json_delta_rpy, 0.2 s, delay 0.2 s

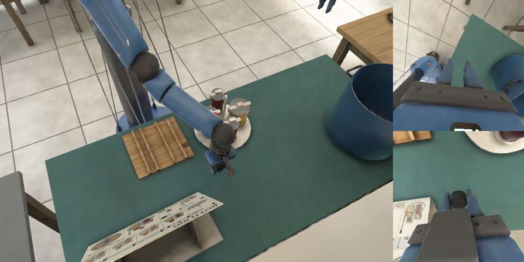R 567 -228 72, 0 1 -100, 44 90 1, 38. L 589 567 307, 0 0 -100, 97 -25 0, 28. Base. Camera 765 -653 1013, -32 45 -83, 82 57 0

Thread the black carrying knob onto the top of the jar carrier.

{"right": {"position": {"x": -1.2, "y": 29.2, "z": 34.4}, "rotation": {"roll": 0.2, "pitch": 0.2, "yaw": 3.9}, "grip": 0.00}}
